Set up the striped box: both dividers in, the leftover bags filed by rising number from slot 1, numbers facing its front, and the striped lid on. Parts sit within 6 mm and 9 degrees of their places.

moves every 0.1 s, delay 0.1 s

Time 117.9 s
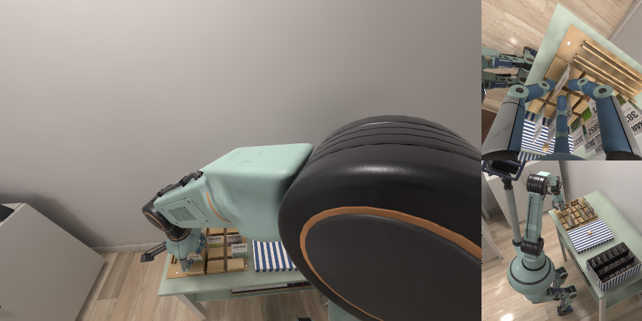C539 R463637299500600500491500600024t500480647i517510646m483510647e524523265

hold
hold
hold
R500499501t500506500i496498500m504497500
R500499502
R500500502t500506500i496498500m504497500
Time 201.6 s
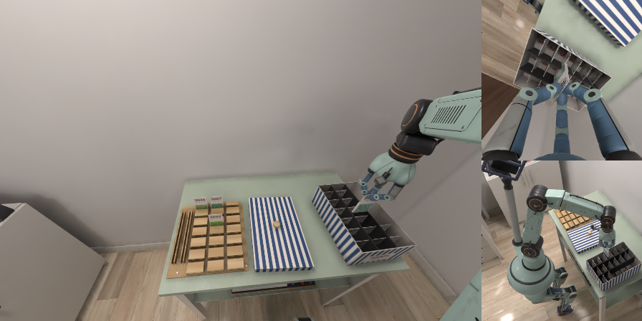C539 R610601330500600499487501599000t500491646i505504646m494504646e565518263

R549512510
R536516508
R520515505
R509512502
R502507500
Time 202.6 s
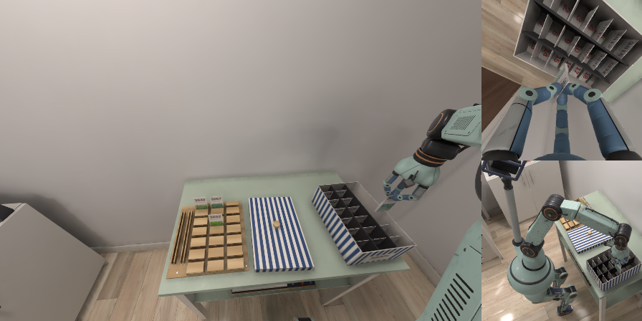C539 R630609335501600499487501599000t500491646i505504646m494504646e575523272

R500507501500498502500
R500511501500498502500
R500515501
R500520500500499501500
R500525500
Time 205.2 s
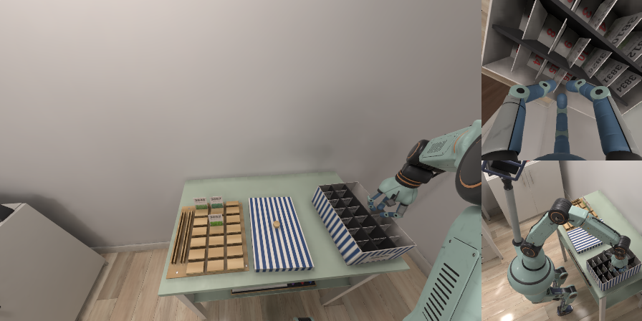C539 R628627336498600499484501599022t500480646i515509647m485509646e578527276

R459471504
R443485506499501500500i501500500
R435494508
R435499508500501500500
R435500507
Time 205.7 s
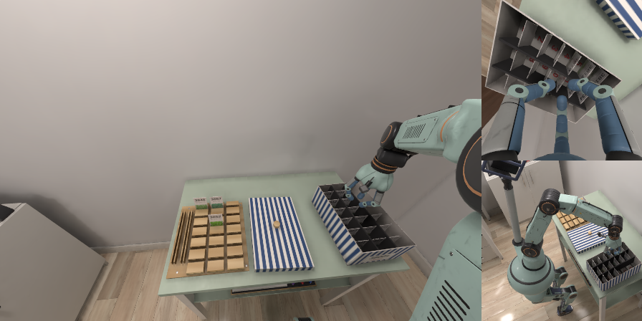C539 R599618339500600499485501599024t500479647i517510647m483510646e564520269

R435500508
R434500508500501501500
R434501508
R434501507501501501500
R435501507501501501500
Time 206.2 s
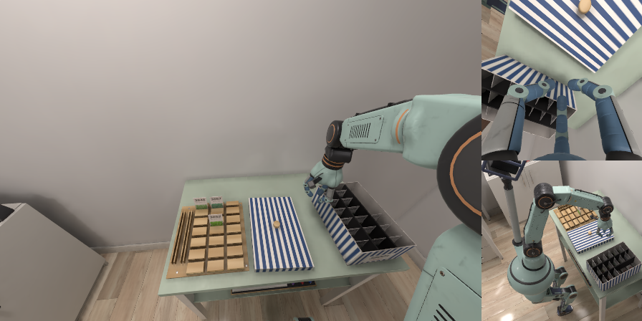C539 R567618342500600499486501599024t500479647i517510647m483510646e556518266

R434500508500501501500
R435500508500501501500
R434501508500501501500
R435501508500501501500
R434501508500501501500
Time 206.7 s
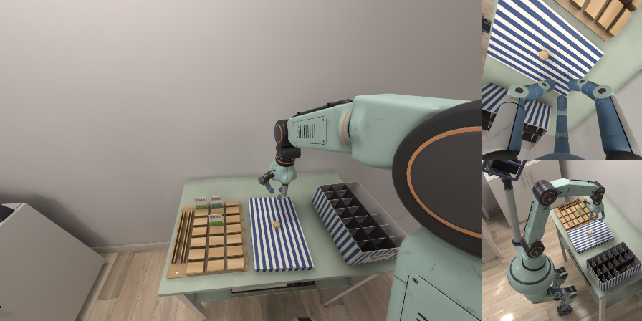C539 R528618346500600499488501599024t500479647i517510647m483510646e547520270

R434501508500501501500
R434500508501501501500
R434501508501501501500
R434501507500501501500
R435501508
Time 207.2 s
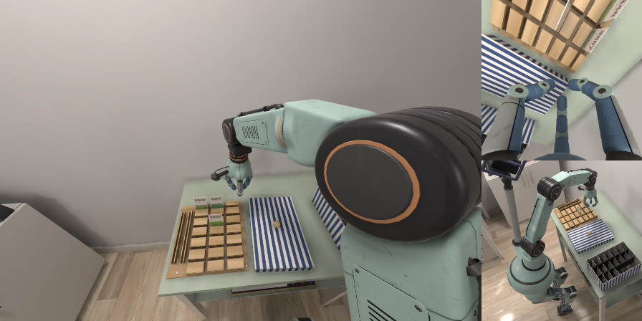C539 R493618350500600500491500600024t500479647i517510647m483510646e534528279

R435502508
R437505507500501501500
R441516506
R450528506
R469536504
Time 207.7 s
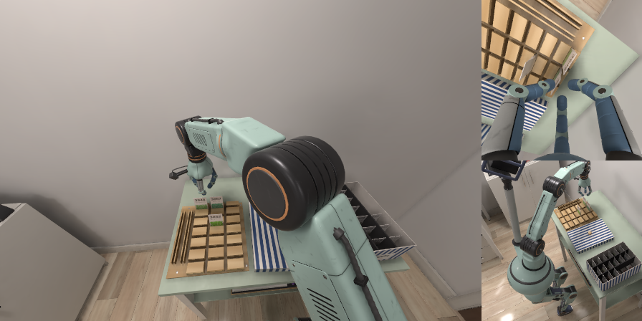C539 R463623353500600499492501600024t500479647i517510647m483510646e518540287

R489536502501500500500
R499526501
R501515500
R501508500
R500504500
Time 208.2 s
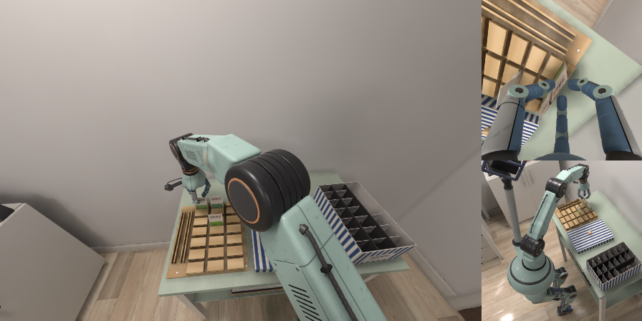C539 R457637354501600500492500600024t500479647i517510647m483510646e511549291

hold
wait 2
Rt500506500i495497500m503498501
hold
R501500499t500506500i495497500m504497500
Rt500506500i495497500m505497500
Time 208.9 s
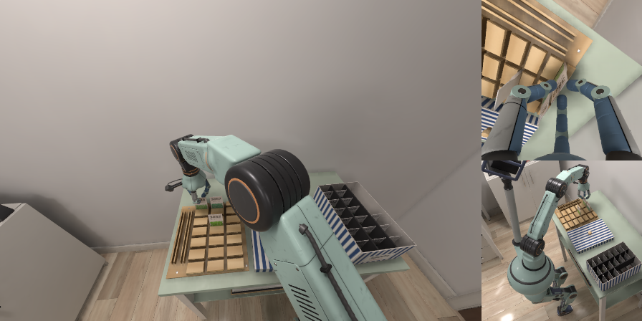C539 R457637354500600500492500600016t500485647i513508647m485509647e511549291

R500500500t500506500i495497500m505497500
Rt500506500i495497500m505497500
Rt500506499i495497499m506497499
Rt500501499i499499499m506497499
Rm506496499
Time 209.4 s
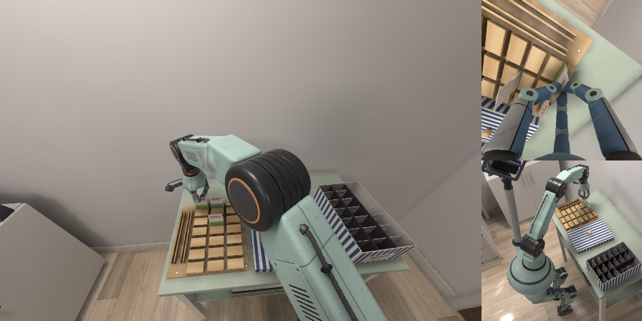C539 R457637353500600500492500600003t500491647i508505647m491506647e511549291

R500499500t500505498i495496498m503497498
R500490500t500509496i491494495m505495496
R500478500t500512494i487492492m508494493
R500463500m509493493
R501452500i490492494
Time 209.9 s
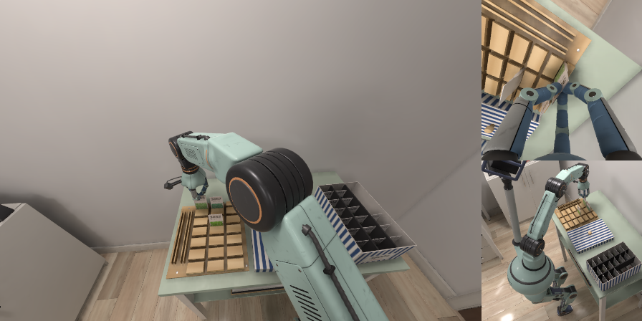C539 R457633353500600500492500600000t500492647i506505646m494505647e512547290

R503444500t500510495
R509442499
R528454498
R548469498
R560484498
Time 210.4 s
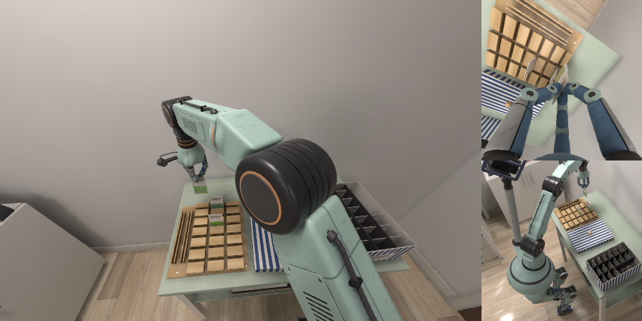C539 R463605353500600500492500600000t500492647i506505647m494505646e518539286

R562494497499499500500
R562498497i490493493m510493494
R562499497
R564500497
R563500496500499499500
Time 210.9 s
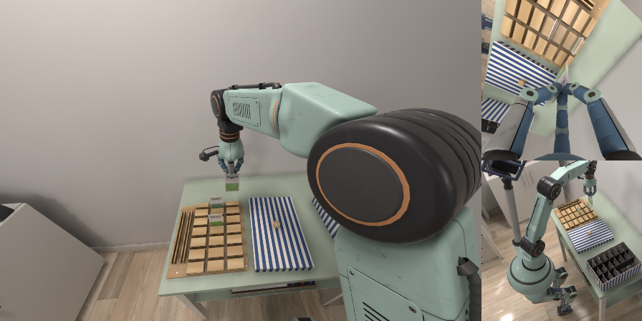C539 R500601351499600500491500600000t500492647i505504646m494505646e539523274

R563500497
R562500497
R563500497
R563500497500499499500
R563500497
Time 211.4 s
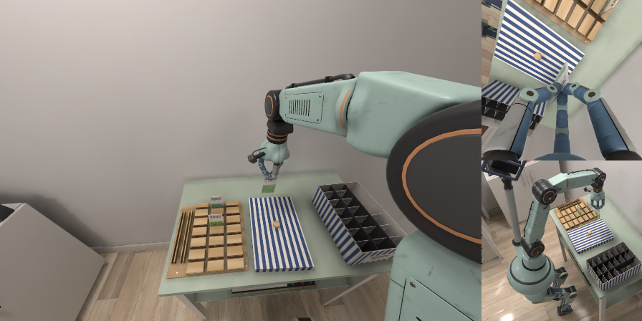C539 R534601350499600500490500599000t500492647i505504646m494505646e550518266

R563500497499499499500
R563500497
R564500497
R564500497500499499500
R563500498
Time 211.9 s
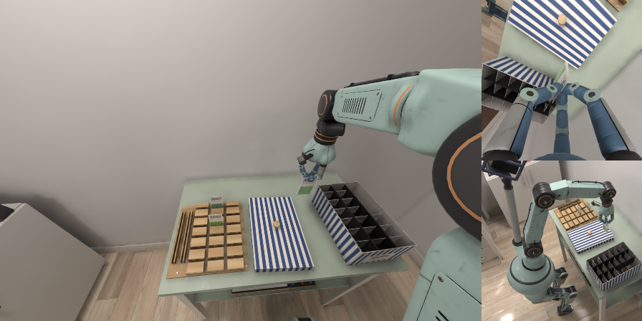C539 R568601348499600499488501599000t500492647i505504646m494505646e557518266

R564500498
R564500498
R564500497500499498500
R562501497
R562503497
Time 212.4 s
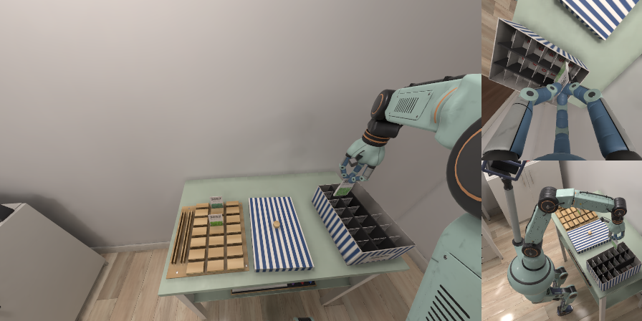C539 R603601346500600499486501599000t500492647i505504646m494505646e567522272

R558506498
R546511498
R532515499
R517513499
R507509500
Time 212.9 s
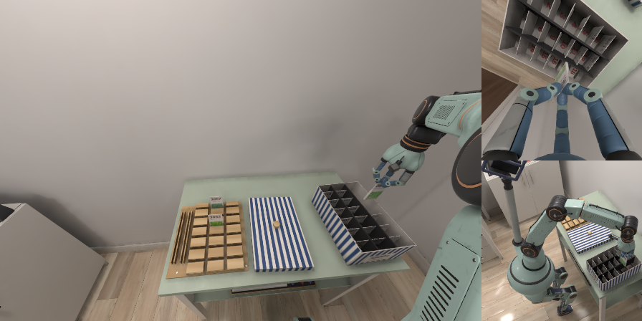C539 R628606345500600499486501599000t500492647i505504646m494505646e577527277

R502506500
R500504500
hold
hold
hold
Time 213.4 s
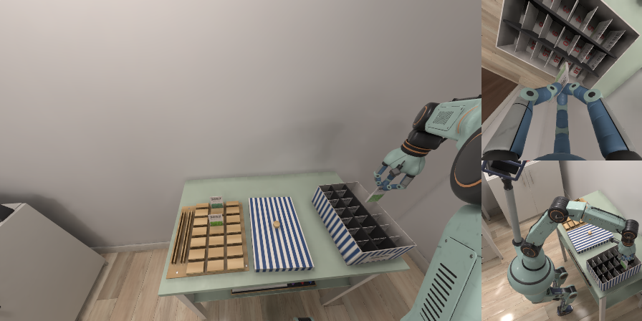C539 R629608345501600499486501599000t500492647i505504646m494505646e578528278

R499506500500500498500
R499512500500500497500
R499520500
R499527500500500499500
R500532500
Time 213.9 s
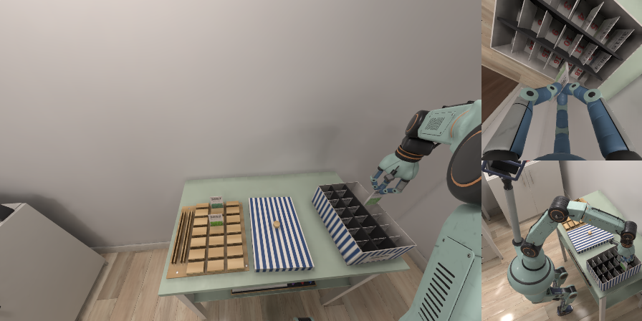C539 R628615345504600499486501599000t500492647i505504646m494505646e577528278

R500533500
R500534500
R500532500
R500525500
R500517500
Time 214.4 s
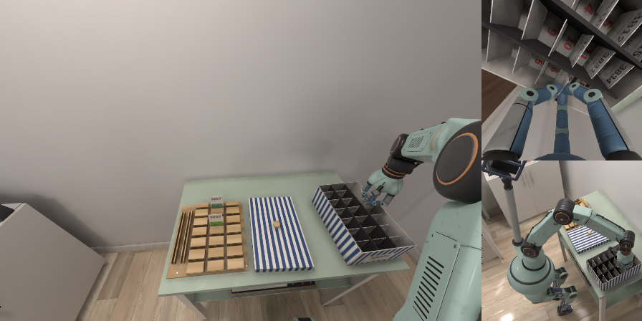C539 R628633345504600499486502599000t500492647i505504646m494505646e580532283

R500511500
R500506500
R500503500
R500502500
hold
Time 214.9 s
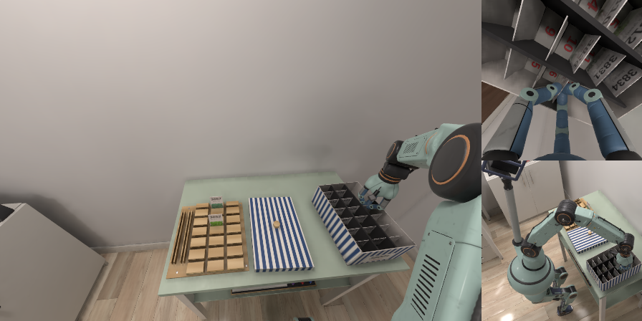C539 R628637345504600499486501599000t500492647i505504646m494505646e581533284

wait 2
Rt500505498i495496497m505497497
R500498500t500499500i499500500m501500500
R500496500t500498500i502501500m498501500
R500493500t500496500i504502500m496502500
R500487500t500491499i509505499m491504499
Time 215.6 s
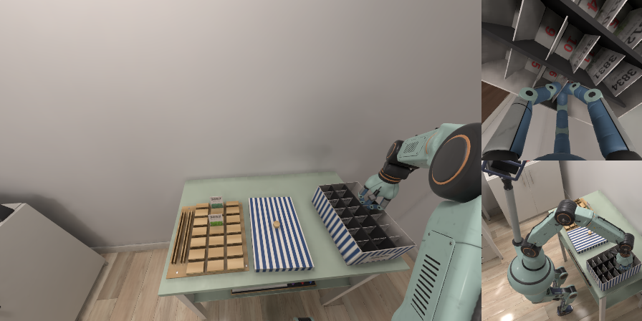C539 R628636345504600499486501599003t500489647i507506647m492506647e580533284

R499479500t500490499i510505500
R491468499t500493499i508503500m493503500
R480462499
R461470498
R446484496500501500500
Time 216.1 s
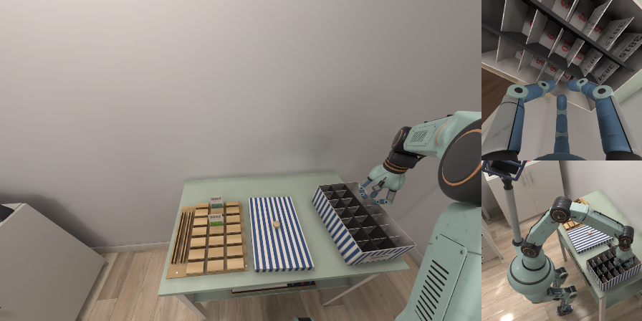C539 R622621345504600500487501599024t500480646i517510646m483510646e573526277

R438493496500501501500
R437498496
R437500496
R436500496500501501500
R436500496
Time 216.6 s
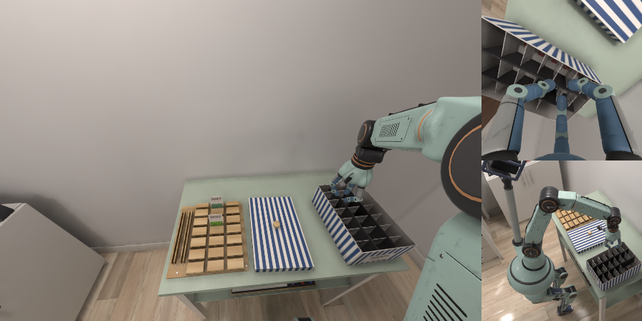C539 R589618342504600500488501599024t500480646i517510646m483510646e559519267

R437500496500501502500
R436500496
R437500496
R436501496500501502500
R437501497
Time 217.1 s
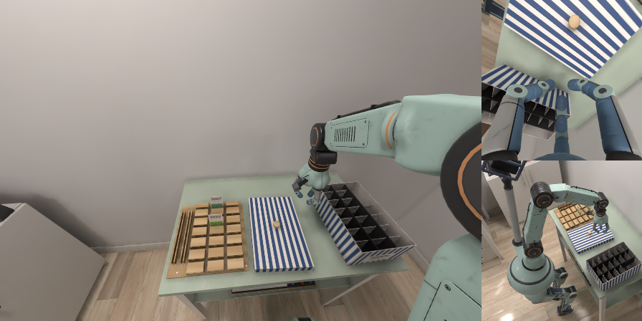C539 R554618340503600500489500599024t500480646i517510646m483510646e552517262

R436501497500501502500
R436500496
R436500496
R436500496500501502500
R436501497
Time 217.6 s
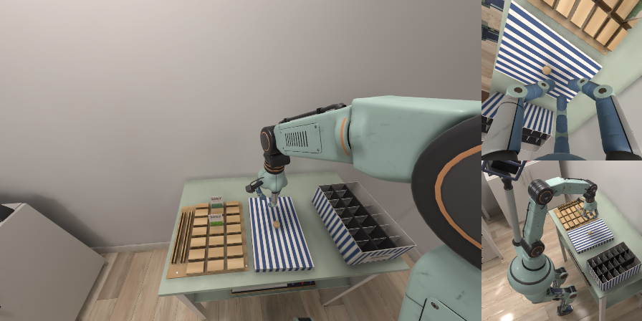C539 R523618338502600500490500600024t500480646i517510646m483510646e547517264

R436501497
R436503497
R436506496500500502500
R443518497
R453530497
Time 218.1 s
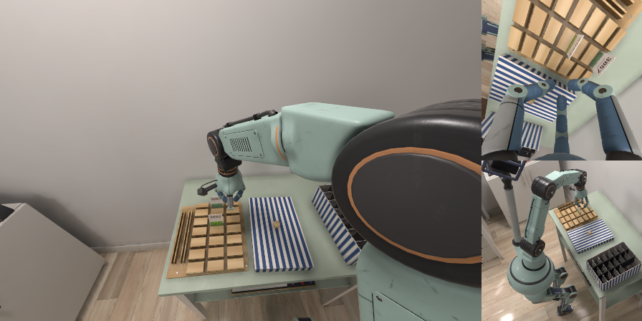C539 R486620335501600500491500600024t500480646i517510646m483510646e532524273

R473535499
R490534500
R499525500
R500514500
R500507500
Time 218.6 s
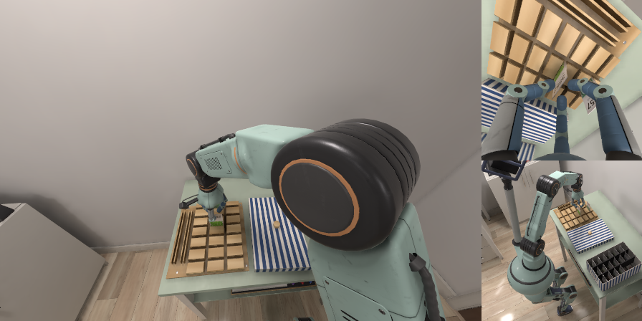C539 R476636334500600500491500600024t500480646i517510646m483510646e525530278

hold
hold
hold
R500501500t500504500i496498500m504498500
hold
R501502500i496498500
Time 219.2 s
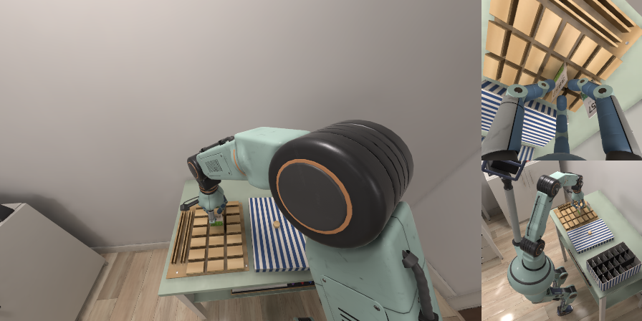C539 R476637334500600500491500600023t500480646i517510646m483510646e525530278

R501501499t500504500i496498500m504498500
Ri496498500m504498500
Rt500504500i496498500m504498500
R500501500t500504500i496497500m504498500
Rt500504500i496497500m504498500
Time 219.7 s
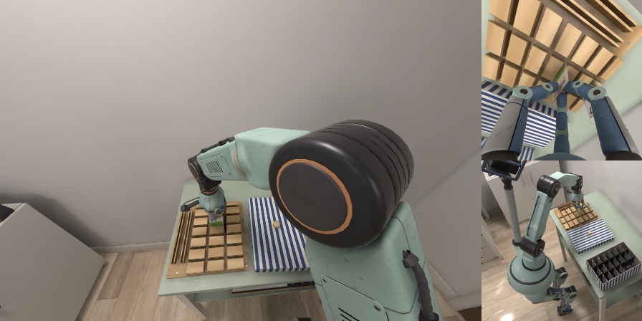C539 R476638334500600500491500600010t500486646i511506647m489506646e525530278

R500500500t500504500i496497500m504497500
R500498500t500500501i495497500m504497500
R500490500i499499500
R500479500t500504498i495497497m504497497
R500465500t500508496i491495494m508495494
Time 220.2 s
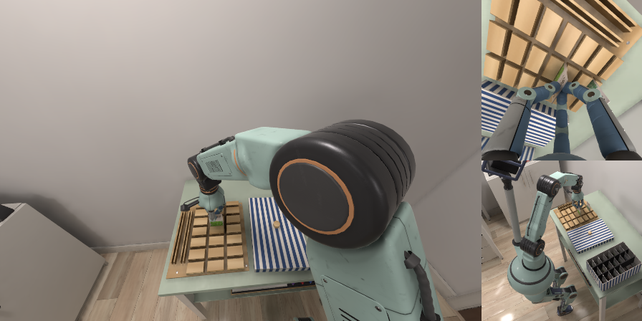C539 R476635334500600500491500600002t500488647i507504648m493504648e526529277

R500453500t500510495i489494492m511494492
R502445500m510494493
R507442501i489494493m511494493
R524453504m510494494
R543467507
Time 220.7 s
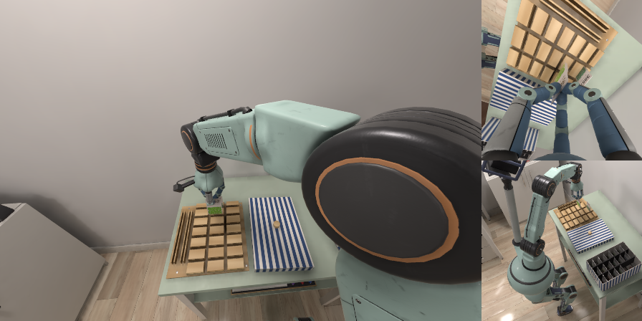C539 R479608334500600501491499600000t500490646i506503646m494503646e534522269

R556482508
R560492508
R561498508499500499500
R562500509
R561501509500499499500
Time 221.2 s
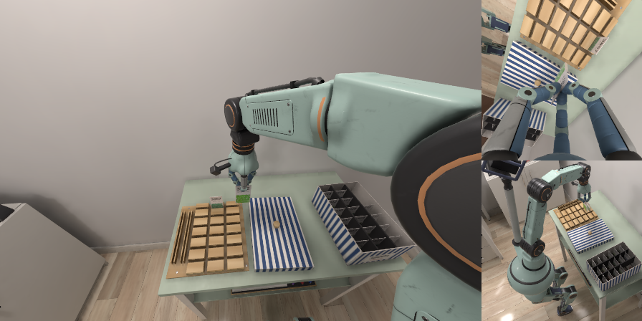C539 R506601338499600500491500600000t500490646i506503646m494503646e544517263

R562501509
R562501509
R562500509500499498500
R562500509
R561501509500499499500
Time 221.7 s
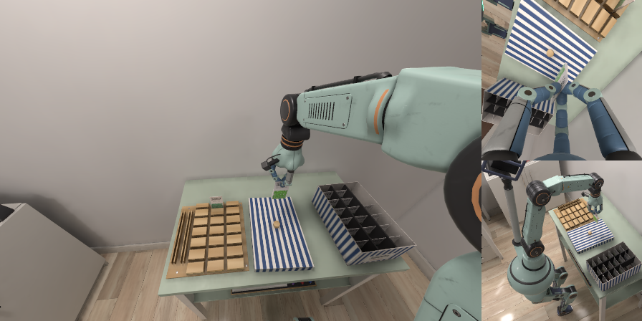C539 R543601343500600500489500599000t500490646i506503646m494503646e552516261

R562501510
R562501510
R561501509500499498500
R561501509
R562501509
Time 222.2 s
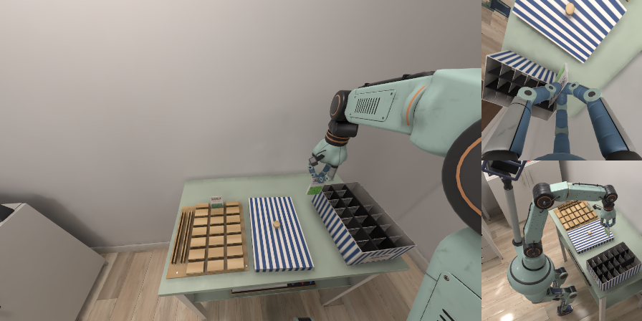C539 R572601348500600500488500599000t500490646i506503646m494503646e557518265

R563501509
R562501509500499499500
R562502509
R560504509
R556507508
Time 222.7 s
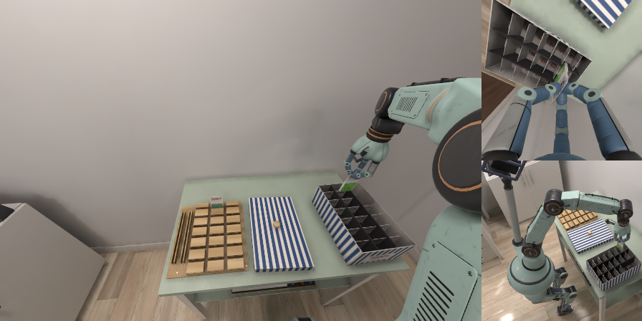C539 R606601353501600499487501599000t500490646i506503646m494503646e568524276

R544512506
R530515505
R515513503
R506510501500500499500
R501505500
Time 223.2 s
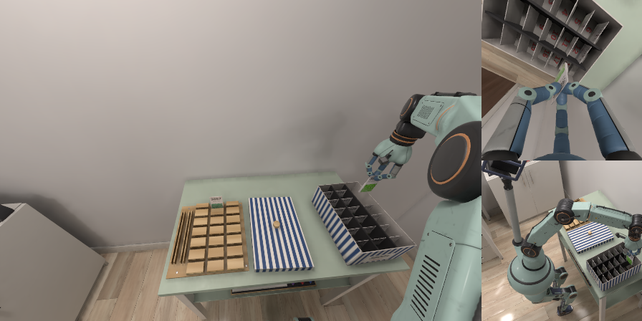C539 R627607356501600499487501599000t500490646i506503646m494503646e580533284

R500503500
hold
hold
hold
R500506500
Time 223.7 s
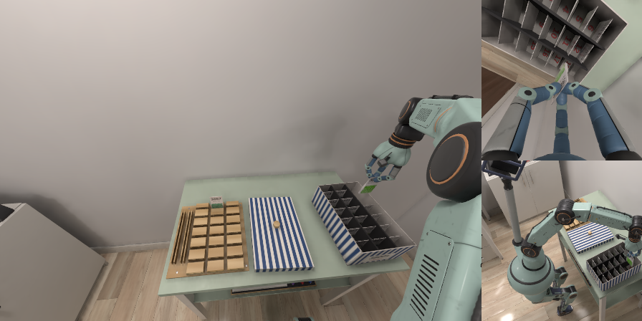C539 R627609356502600499487501599000t500490646i506503646m494503646e580533284

R500513501
R500520501499501499500
R500526501
R500531500500500500500
R500534500
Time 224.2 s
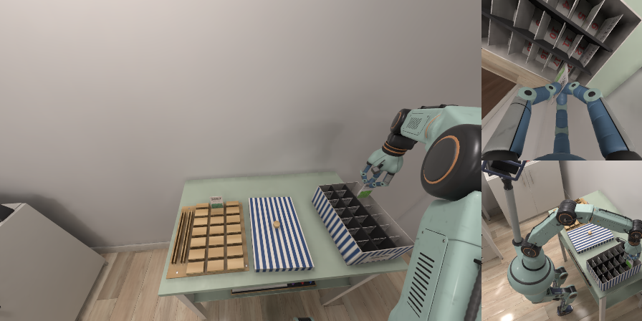C539 R627620356502600498487502599000t500490646i506503646m494503646e581535287

R500534500
R499531500
R499524500
R500516500
R500510500
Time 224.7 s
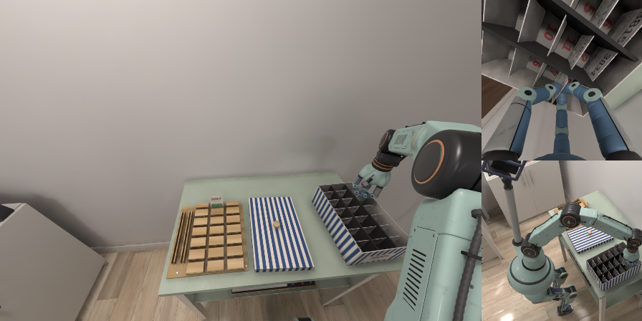C539 R627634356502600498487502599000t500490646i506503646m494503646e582538290

R500507500
R500504500
hold
hold
R500500500
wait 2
Rt500504498i494497497m505497497
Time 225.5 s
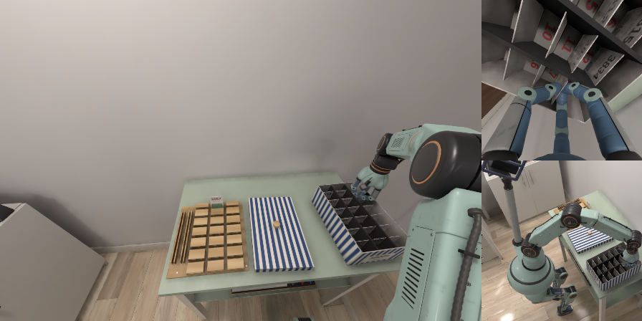C539 R627637356502600499487502599000t500490646i506503646m494503646e583539290

R500498500t500499500i499500500m501500500
R500496500t500498500i502501500m498501500
R500493500t500496500i504502500m496502500
R500487500t500490500i510505500m491505500
R499478500i509505500m491505500
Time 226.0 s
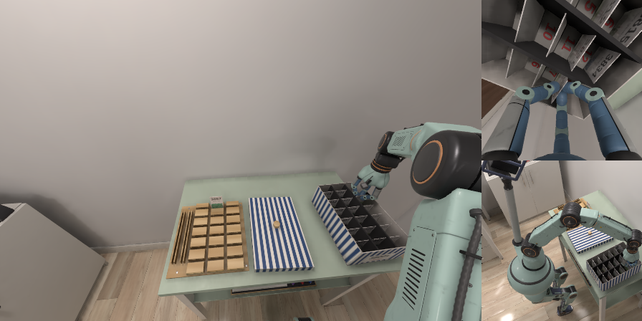C539 R627635356502600499487502599006t500487647i509505646m491505646e582539290

R491468500t500495500
R480462500
R462470500
R446483500i501501500
R437493499
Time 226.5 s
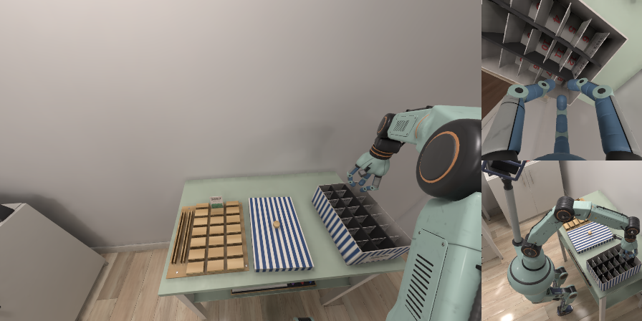C539 R615619356502600499487501599023t500479647i517509646m483510646e576532285

R436498499500501501500
R436500500
R436500500
R436500500
R436500500500501501500
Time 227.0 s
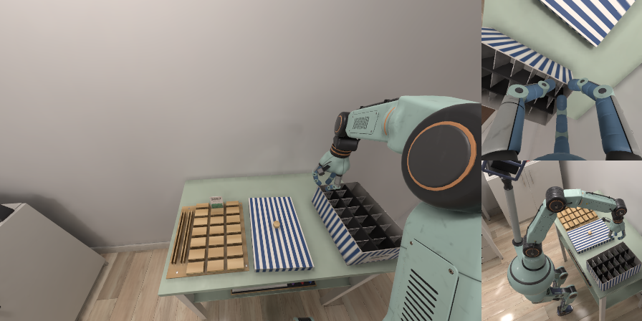C539 R576618356502600499488501599024t500480647i517510646m483510646e559524277

R437500500
R437500500
R436500499
R436500499501501502500
R437500500
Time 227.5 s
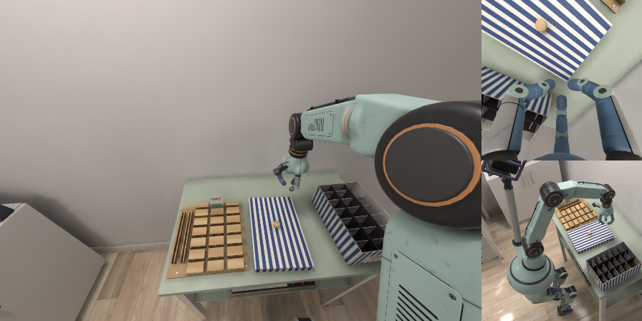C539 R545618355502600499489501599024t500480647i517510646m483510646e551523276

R438500500
R436501500500501501500
R436501500
R437500500
R437500500
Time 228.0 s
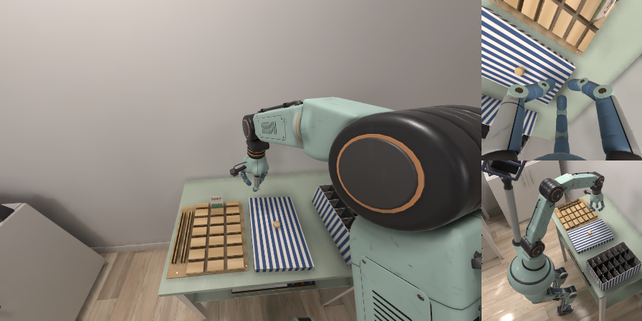C539 R511618355501600500491500600024t500480647i517510646m483510646e541526278

R437502500
R438506500
R445518499500501502500
R455531499
R474536500500500501500
